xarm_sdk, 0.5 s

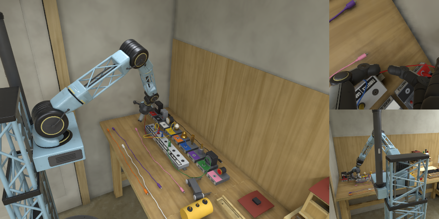R 665 411 89, -11 43 -89, 62 73 28, 16, tips 0 -21 158, 30 125 157, 0 18 160, -30 124 157. Base. Camera 112 -981 973, 42 77 -47, 89 -46 5
arm.set_servo_cartesian([665.1, 410.6, 89.3, 162.7, -20.6, 145.8])
arm.set_gripper_position(88)
arm.move_thumb(0.0, -20.8, 157.8)
arm.move_index(30.3, 124.8, 156.9)
arm.move_middle(0.0, 18.3, 159.8)
arm.move_ring(-30.3, 124.5, 157.2)
base.move(0.0, 0.0, 0.0)

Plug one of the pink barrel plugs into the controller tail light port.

arm.set_servo_cartesian([646.0, 395.2, 26.8, 165.6, -24.3, 138.2])
arm.set_gripper_position(87)
arm.move_thumb(0.0, -20.6, 157.7)
arm.move_index(30.3, 124.1, 157.3)
arm.move_middle(0.0, 18.7, 159.9)
arm.move_ring(-30.3, 124.5, 157.1)
